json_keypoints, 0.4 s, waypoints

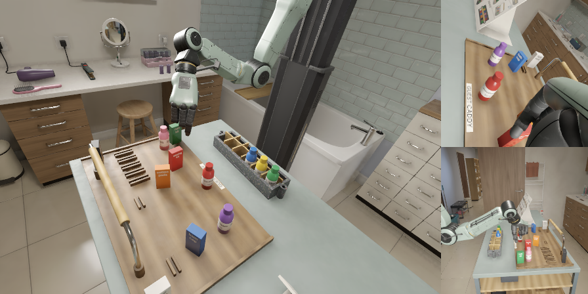R 607 47 129, 0 1 -100, 64 77 1, 19, tips 19 29 149, 20 83 150, 8 52 89, -14 48 79. Base. Camera 966 550 527, -57 -55 -61, -75 65 12
{"arm": {"points": [606.4, 46.2, 248.6, 593.9, 32.1, 128.4, 619.2, 62.2, 128.7], "thumb": [19.4, 29.3, 148.5], "index": [20.4, 82.8, 150.3], "middle": [7.9, 52.5, 89.3], "ring": [-13.6, 48.2, 79.5]}, "base": [0.0, 0.0, 0.000]}

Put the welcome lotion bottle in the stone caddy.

{"arm": {"points": [657.2, -28.4, 247.4, 647.0, -44.9, 127.4, 667.6, -11.9, 127.4], "thumb": [19.3, 29.1, 148.5], "index": [20.3, 82.5, 150.3], "middle": [7.8, 52.1, 89.8], "ring": [-13.6, 48.2, 79.6]}}
